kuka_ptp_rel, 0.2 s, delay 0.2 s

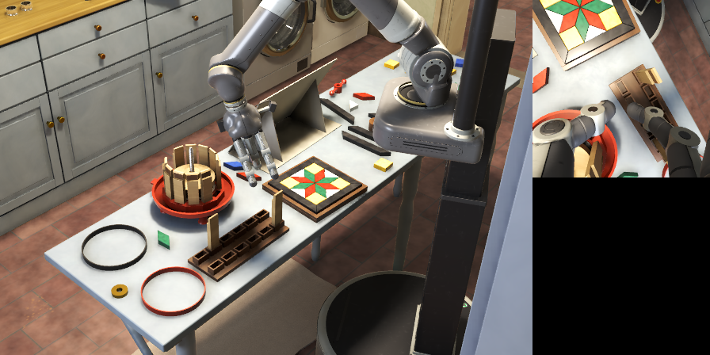R joints -24 37 -2 107 -11 61 -117, 476 191 989, -26 -5 -96, -48 87 8, 14, tips 0 -20 176, 30 122 160, 0 17 178, -30 125 157. Torso joints 875. Base. Camera -12 1821 2147, 22 -78 -58, -96 -27 1

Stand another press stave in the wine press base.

PTP_REL {A1 -2.89, A2 -0.11, A3 2.40, A4 3.15, A5 -3.63, A6 -3.42, A7 -2.88}
GRIP(13.3)
SET_index({index_x 0.0, index_y -1.5, index_z 0.6})
